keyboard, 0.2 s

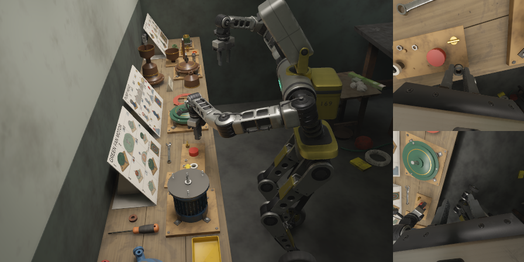R 88 712 1639, 0 100 0, 81 0 59, 44. L -71 984 1371, 0 100 0, 43 0 90, 22. Base. Camera 1064, -5 57 82, 100 8 0

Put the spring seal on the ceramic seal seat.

L> a2 r49 s21 x22
